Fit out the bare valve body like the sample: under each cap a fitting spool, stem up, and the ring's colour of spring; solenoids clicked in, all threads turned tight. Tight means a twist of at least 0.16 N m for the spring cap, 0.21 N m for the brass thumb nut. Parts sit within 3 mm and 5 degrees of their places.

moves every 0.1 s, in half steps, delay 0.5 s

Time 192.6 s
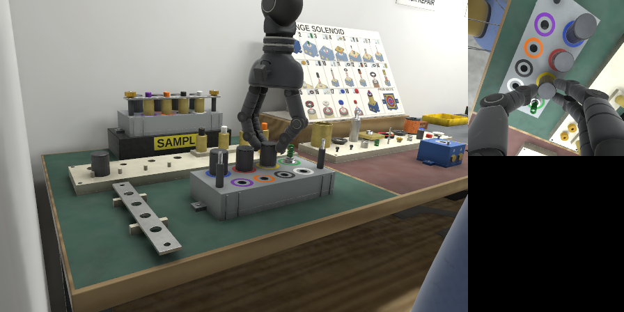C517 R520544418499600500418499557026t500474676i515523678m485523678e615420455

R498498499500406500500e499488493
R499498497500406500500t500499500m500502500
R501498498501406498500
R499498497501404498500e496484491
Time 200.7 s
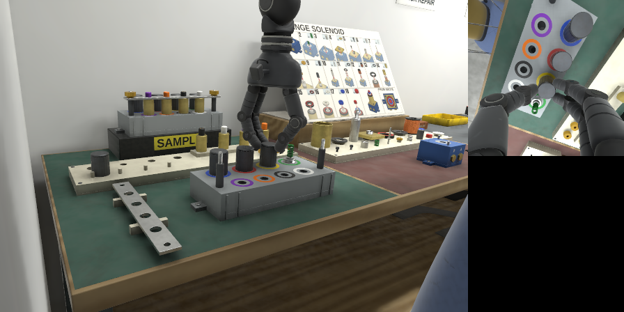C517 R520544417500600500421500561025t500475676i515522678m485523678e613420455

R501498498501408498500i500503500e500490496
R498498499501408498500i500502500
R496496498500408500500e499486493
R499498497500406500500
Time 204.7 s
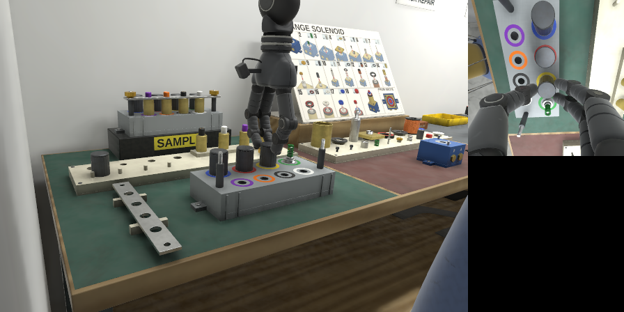C517 R520543417501600500461500592028t500473677i515524678m485524678e605389434

R496498498500590500500i500490497m500488496
R496496498502594501500
R496498498502594501500e506520519
R497498496500594500500
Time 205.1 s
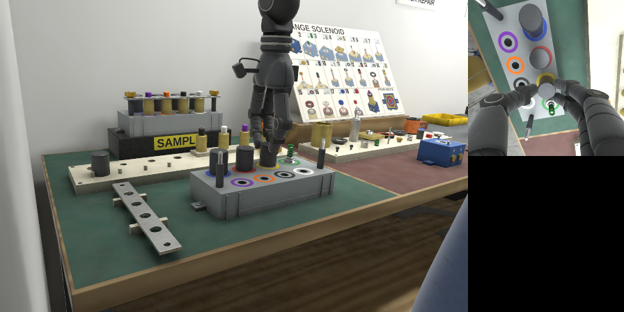C517 R520543417500600500480500598026t500474676i515523678m485524678e605390435

R497496496500594500500e507520517
R497498496500592500500
R497498496502594501500e508520515
R497496496502594501500
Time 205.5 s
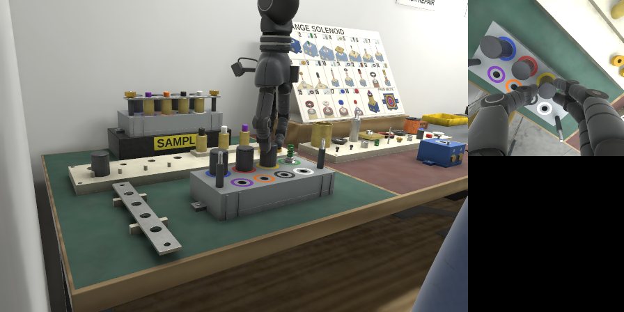C517 R519544417500600500548500588025t500476676i515522678m485524678e607395438

R497496496500594500500e508520515
R497498496500592500500
R500498496500592500500e508520515
R500496496499594502500
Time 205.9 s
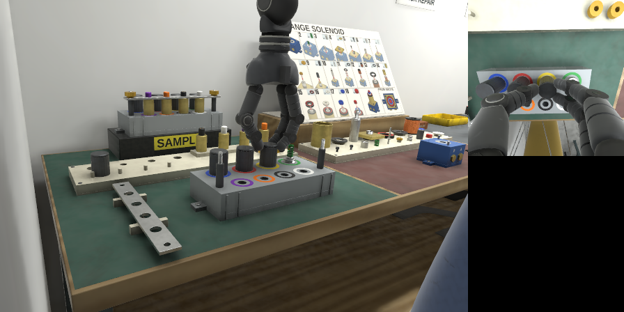C517 R519544418500600500594500535025t500476676i515523678m485524678e608399442

R498498495500594500500e510520516
R500498496500592500500
R498498495502594501500e506520514
R498498495502594501500
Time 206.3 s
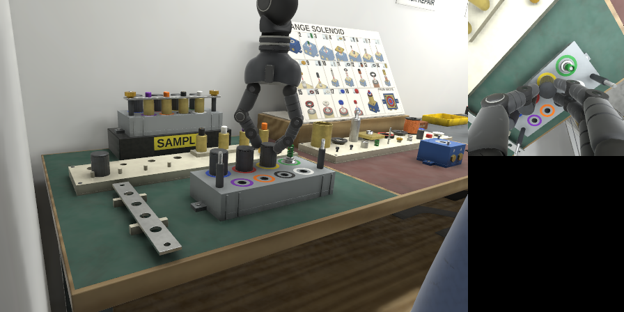C517 R519544418501600500593500464025t500476676i515523678m485524678e609402444

R500496496500594500500e507520513
R498498495500592500500
R498498495500592500500e507520513
R500498496500594500500
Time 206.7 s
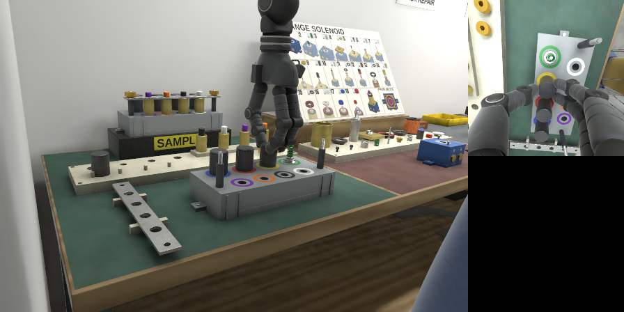C517 R520544418500600500546500411025t500476676i515523678m485524678e611406447

R498498495500594500500e507518513
R498498495500594500500
R498498495502594501500e505520512
R498498495502592501500e506516510
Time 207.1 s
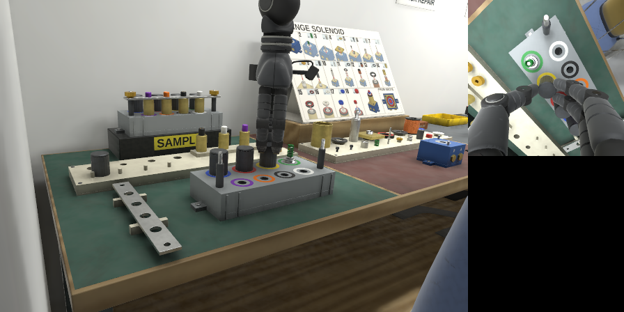C517 R520544418500600500477500403025t500476676i515523678m485523678e612410450

R497498496500592500500
R497498496500594500500e506518510
R497498496502594501500
R497498496502592501500e506516510
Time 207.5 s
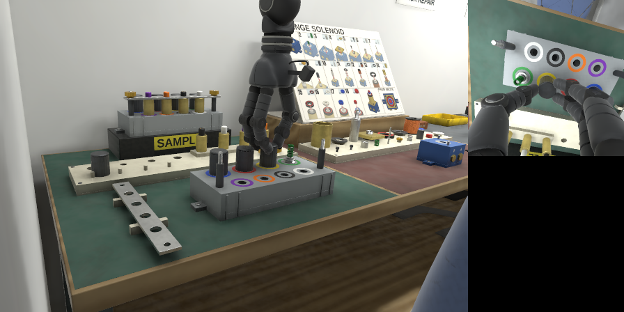C517 R520544418501600500418500443025t500476676i515522678m485523678e613414452

R496498498499590502500
R496498498500562500500
R496498498502522501500
hold
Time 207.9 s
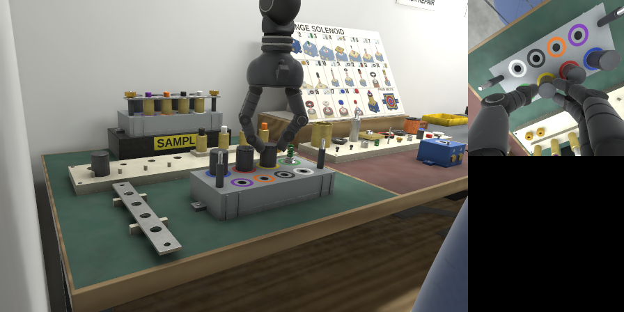C517 R520544417501600500401501511025t500476676i515522678m485523678e613417454

hold
R498492499t500509497i500494498m500494498
R498488499500496500500t500501500i500499500m500499500
R499486497500476500500t500499500i500501500m500501500e505486494
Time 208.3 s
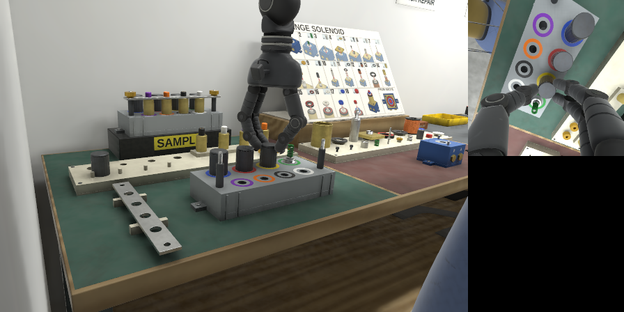C517 R520544417501600500421501561025t500475676i515522678m485523678e614420455

R499484497500452500500t500498500i500503500m500503500e506482492
R501488498500428500500t500497500i500504500m500504500e504486493
R501496498500414500500t500497500i500505500e503490495
R501498498500408500500m500503500
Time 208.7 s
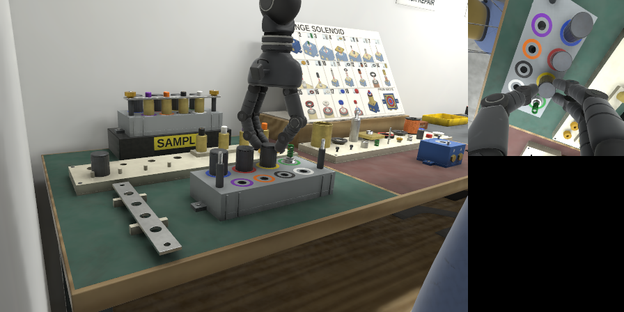C517 R520543417500600500421500561025t500475677i515522678m485523678e614420455

R501500498501408498500e500490496
R499498497501410498500
R497496496500408500500i500501500e499488493
R498498499500408500500
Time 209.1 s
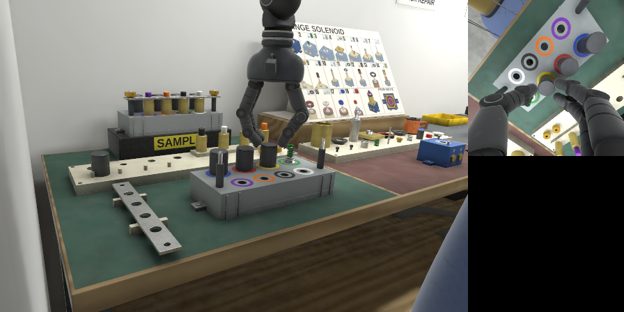C517 R520541418500600500403500523031t500472677i515525678m485526678e614417454

R500498500500408500500e501488494
R498498499500408500500
R497496496500408500500e498486490
R497498496500408500500
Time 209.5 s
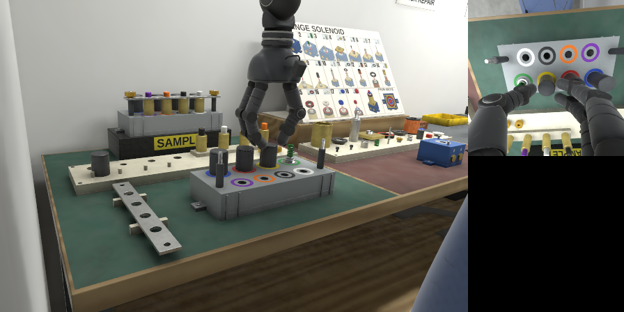C517 R520542418500600500411500454034t500471677i515527678m485528678e614414452

R496496498500410500500e496488491
R496498498500410500500
R497498496500408500500e496486491
R497498496500408500500
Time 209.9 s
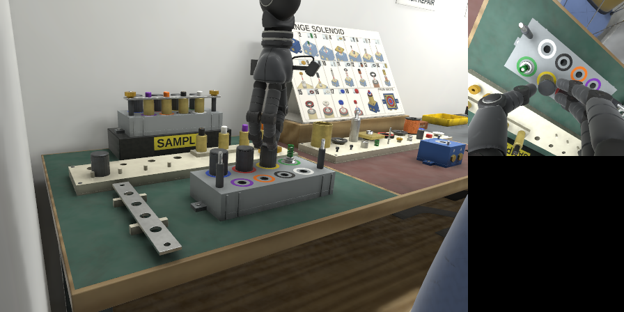C517 R520542418500600500463500407035t500471677i515528678m485528678e614411450

R497496496502404501500
R498498495500404500500e495484488
R498498495500404500500
R497498496500404500500
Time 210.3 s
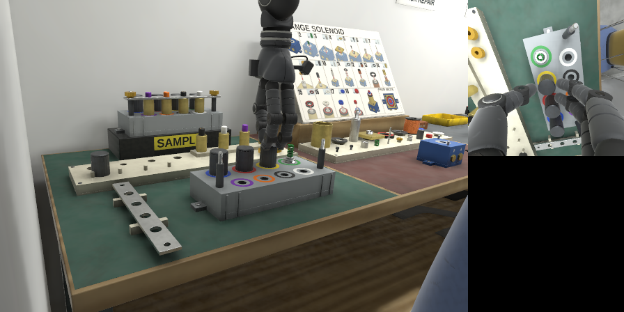C517 R519542418500600499532499405035t500471677i515528678m485528678e612407448

R500498496500404500500e495484488
R500498496500404500500
R500498496500404500500
R499502497500406500500e495488488
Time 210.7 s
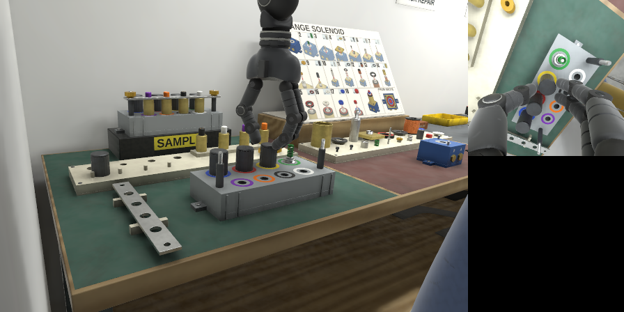C517 R519541418500600499587500451035t500471677i515528678m485528678e611403445

R499506497502410501500
R500512496500420500500
R501510498500444500500e491500500
R501504498500474500500t500499500
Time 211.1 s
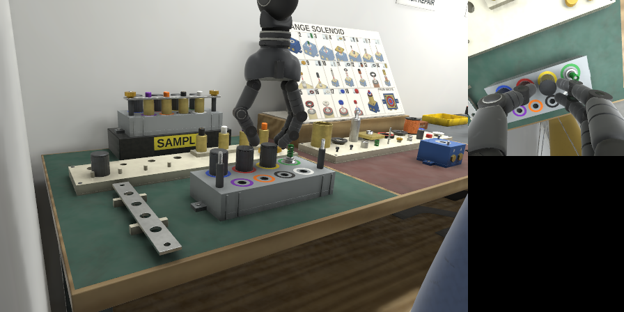C517 R519542417500600499597500523035t500471677i515528678m485528678e609399442

R499500497
hold
hold
R499496497500502500500t500505500i500495500m500496500
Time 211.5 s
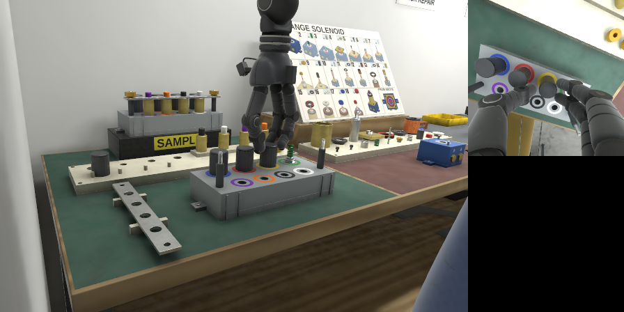C517 R519544417500600500564500577034t500471677i515528678m485528678e608397440

R499496497500504500500
R499498497500506500500t500505500i500495500m500496500
R499498497500510500500t500502500i500495500m500501500
R499498497502518501500t500504498i500497499m500497499
R499498497502532501500t500512496i500492497m500491497
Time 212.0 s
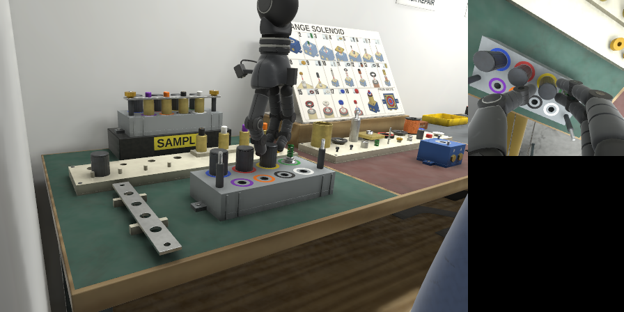C517 R519544417500600500559500581035t500470677i515528678m485528678e607396440

R499498497500558500500t500515494i500490496m500487496e503514508
R499498497500584500500t500514495
R499496497500594500500t500515494i500489496m500487496
R499496497500594500500t500517494i500487496m500486496e505520516
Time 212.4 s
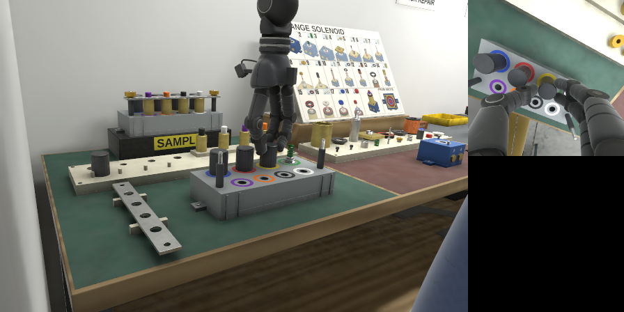C517 R519544417500600500563500578028t500474677i515524678m485526678e607397440

R498496495500596500500t500519493i500485495m500484495
R498496495500596500500i500486495e506520514
R500496496500594500500i500485495
R498496495500594500500e507520513
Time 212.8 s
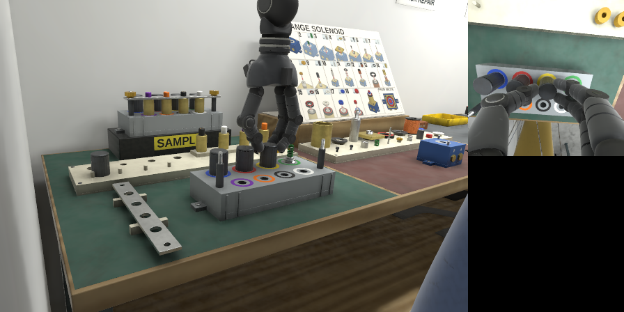C517 R519544418500600500590500544025t500476676i515523678m485525678e608399442

R498496495500594500500
R499496493500574500500
R497496494500550500500
R497496494500540500500e502506505
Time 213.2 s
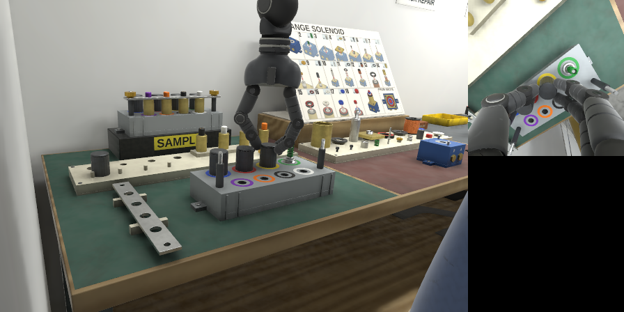C517 R519545418500600500596500472024t500477676i515523678m485525678e609403445

R499498497500496500500
hold
hold
hold
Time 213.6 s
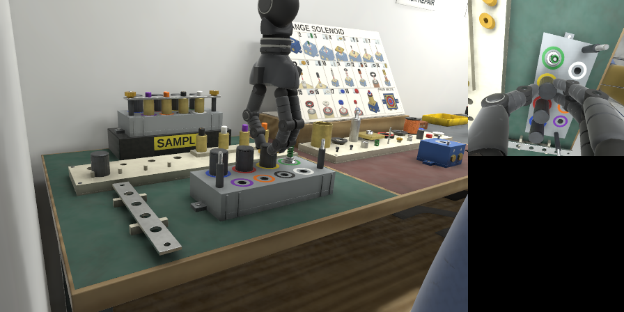C517 R520545418500600500558500419024t500476676i515522678m485525678e611407448

hold
R498498495500506500500
R498498495500514500500
R499500497500516500500
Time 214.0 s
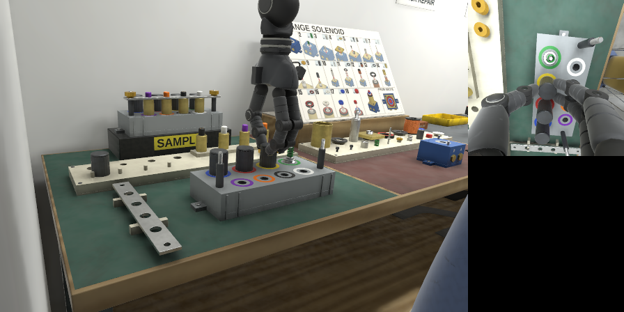C517 R520545418500600500553499415024t500476676i515522678m485524677e611407448

R500500496500516500500
hold
R497498496500504500500
hold
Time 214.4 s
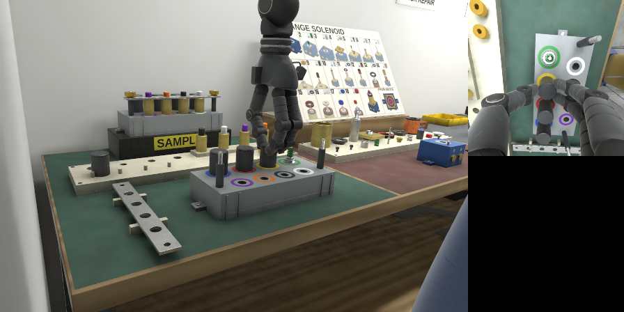C517 R520545418500600499549499413024t500476676i515522678m485524677e611407448

hold
R499498497500500500500
hold
hold
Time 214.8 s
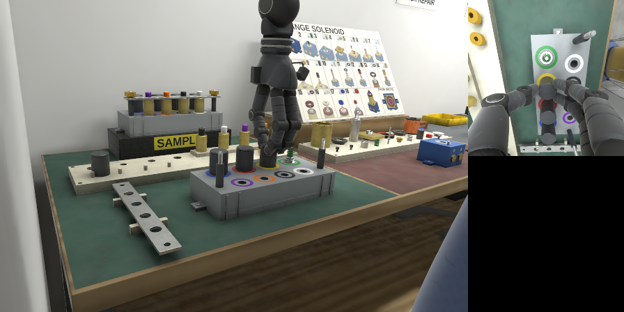C517 R520545419500600499542499409024t500477676i515522678m485525678e612408449

hold
R499498497500500500500
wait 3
R499498497500500500500
hold
